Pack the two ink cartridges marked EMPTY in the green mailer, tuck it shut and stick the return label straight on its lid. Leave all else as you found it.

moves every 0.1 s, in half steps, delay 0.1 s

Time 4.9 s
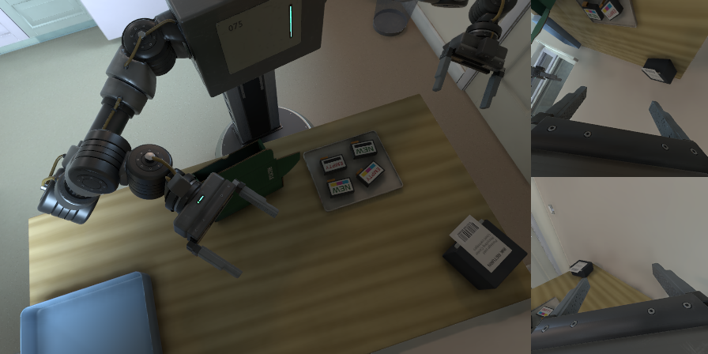C568 R486630273583522448452479415110e381652305 L597659357465533413592528474110e623676464

hold
B500500496
B498500487
B496500473
R496500501 L497498500 B494500460
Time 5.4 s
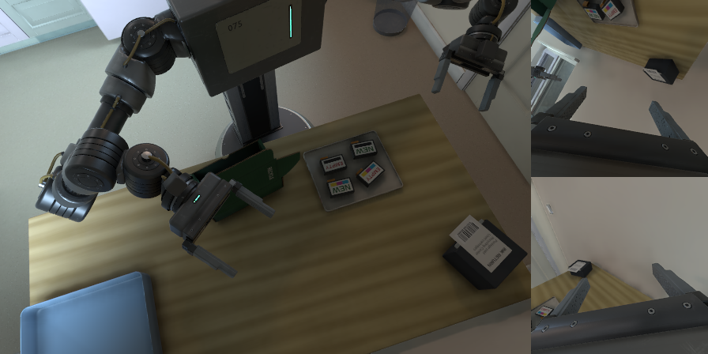C568 R481630274581522445449479416110e377652308 L594659353462533414591528471110e624676459

B493500448
R494500499 L496500498 B492500437
B490501429
B489501423
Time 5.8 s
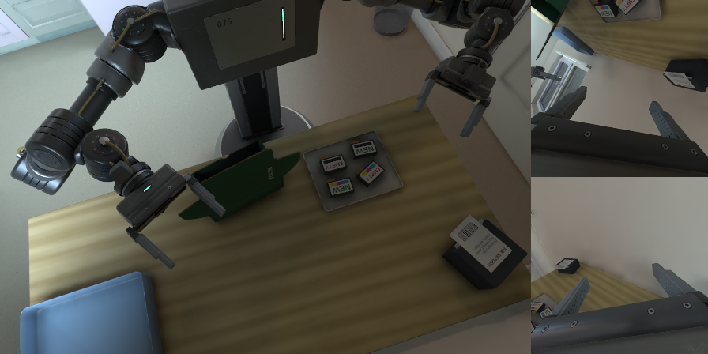C568 R451630277570522432436479426110e355652330 L577659336448533422585528456110e624676436

R497498502 L497498500 B489501421
R498498504 B489501420
B489501422
B490501425
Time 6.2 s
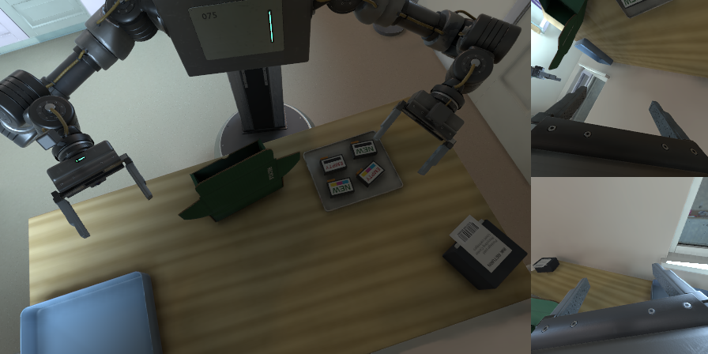C568 R415630290553522418421479443110e333652363 L551659319431534435573528437110e619676405

B491501432
L501500502 B491501439
R503500498 L503500500 B493500450
B495500462
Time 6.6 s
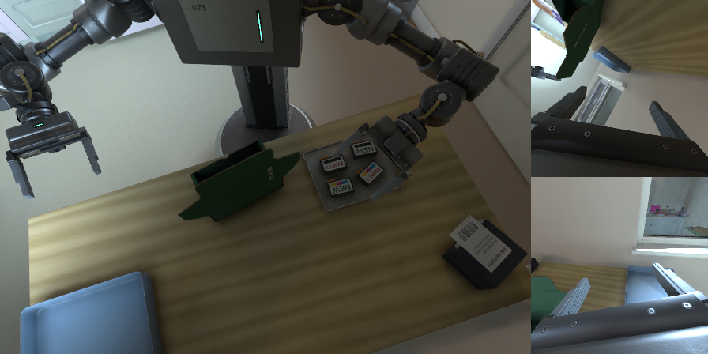C568 R389630306538522410412479458110e321652392 L528659311421534448561528426110e611676383

L504500499 B497500475
hold
R503500498 L504500502 B496500504
B489500520
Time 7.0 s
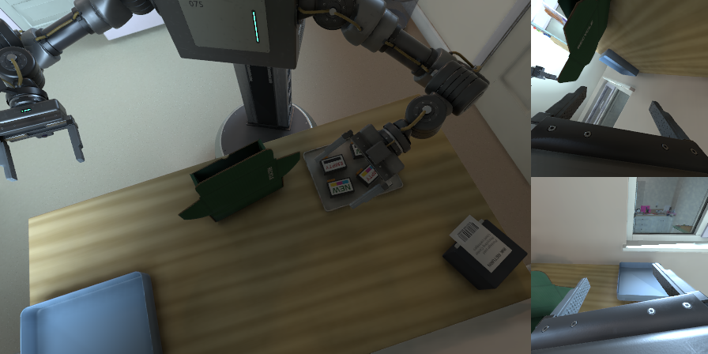C568 R384630310534522409410479461110e320652399 L523659309419534452557528423110e609675379

B480500536
R506494505 L505496507 B473499551
L505496507 B466498563
R506498501 L505500504 B462498571
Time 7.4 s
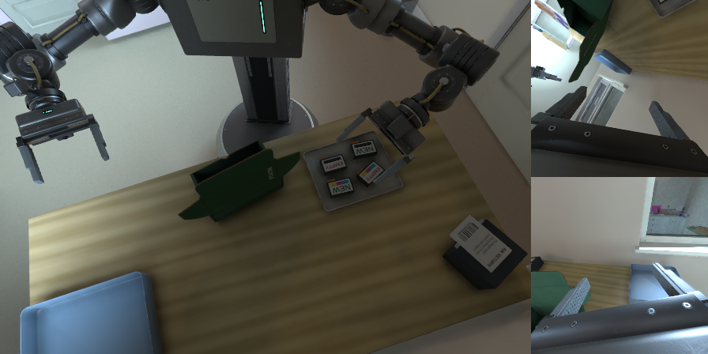C568 R404630310546522414416479450110e329652390 L542659328426534442567528431110e618675408

B458497575
B458497577
L498498501 B458497577
B461497569
